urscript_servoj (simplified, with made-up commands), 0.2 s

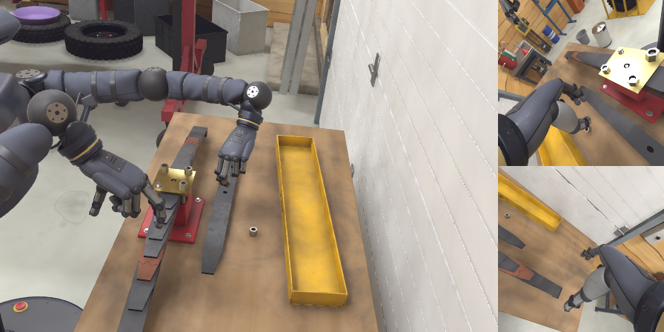R joints 109 62 -67 109 -96 99 -135, 491 -289 321, 0 0 -100, 100 0 0, 96, tips 15 -12 123, 23 106 124, 6 106 125, -10 40 66, -21 39 60. L joints 95 16 -84 39 124 -96 -84, 632 108 162, 1 0 -100, 36 93 1, 32, tips 15 -23 124, 23 -70 125, 6 -71 125, -10 -39 65, -22 -40 58. Torso joints 600. Base. Camera 731 -984 892, -4 85 -53, 99 10 8
right: servoj([1.8937, 1.0838, -1.1764, 1.9102, -1.6771, 1.7201, -2.3531])
right: rq_move(0)
right: set_thumb([0.015, -0.012, 0.123])
right: set_index([0.023, 0.106, 0.124])
right: set_middle([0.006, 0.106, 0.125])
right: set_ring([-0.010, 0.040, 0.066])
right: set_little([-0.021, 0.039, 0.060])
left: servoj([1.6622, 0.2846, -1.4612, 0.6751, 2.1638, -1.6729, -1.4702])
left: rq_move(169)
left: set_thumb([0.015, -0.023, 0.124])
left: set_index([0.023, -0.070, 0.125])
left: set_middle([0.006, -0.071, 0.125])
left: set_ring([-0.010, -0.039, 0.065])
left: set_little([-0.022, -0.040, 0.058])
set_torso([0.600])
set_base([0.000, 0.000, 0.0000])

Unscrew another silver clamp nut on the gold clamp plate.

right: servoj([1.8911, 1.0849, -1.1772, 1.9124, -1.6786, 1.7181, -2.3518])
right: set_ring([-0.010, 0.040, 0.067])
left: servoj([1.6766, 0.2667, -1.4612, 0.7046, 2.1667, -1.9458, -1.7990])
left: rq_move(170)
left: set_ring([-0.010, -0.040, 0.065])
left: set_little([-0.022, -0.040, 0.059])
set_base([0.000, 0.000, 0.0001])
